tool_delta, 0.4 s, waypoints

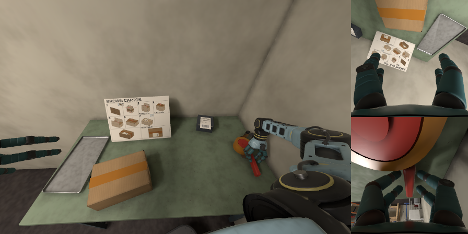R 461 662 349, -4 91 -41, 99 0 -11, 30, tips 19 -23 131, 19 22 131, -19 22 131, -19 -23 131. L -399 301 169, 7 83 55, -92 26 -28, 112, tips 19 66 131, 19 -66 131, -19 -66 131, -19 66 131. Base. Head -23 43. Camera 709, 0 68 73, 100 0 0

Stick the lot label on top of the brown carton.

R458481416484510449581t500460501i500541501m500542500r500458500 L500500500t500500500i500500500m500500500r500500500 B500500500
